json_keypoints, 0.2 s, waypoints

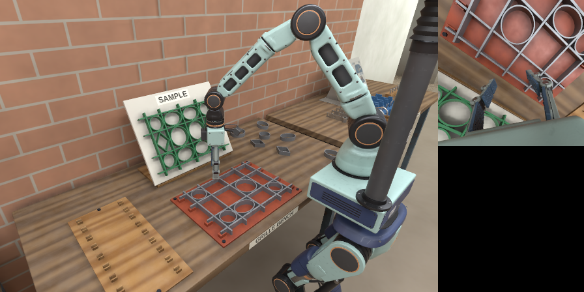R 429 274 79, 1 0 -100, -79 61 0, 80. Base. Camera -234 847 650, 66 -59 -48, -67 -75 0
{"arm": {"points": [428.0, 274.0, 199.2, 468.5, 243.9, 79.5, 389.4, 304.7, 79.0]}, "base": [0.0, 0.0, 0.000]}

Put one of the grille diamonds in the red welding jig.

{"arm": {"points": [445.5, 215.9, 199.2, 482.6, 180.6, 79.8, 410.3, 249.4, 78.7]}, "base": [0.0, 0.1, 0.000]}
